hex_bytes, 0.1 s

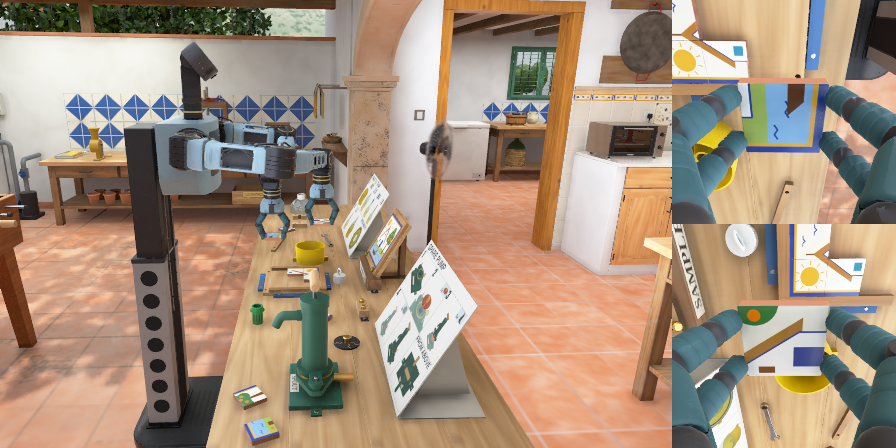R -45 494 1705, 0 100 0, -100 0 -7, 52, tips 19 -34 131, 19 34 131, -19 34 131, -19 -34 131. L -216 544 1691, 0 100 1, -100 0 -8, 52, tips 19 33 131, 19 -35 131, -19 -35 131, -19 34 131. Base. Camera 706, 0 29 96, 100 -1 0

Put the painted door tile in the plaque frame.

800800800800800800AAC800800800800800800800800800800800800800800800800800800AA38008008008008008008008008008008008007EF7E17F8
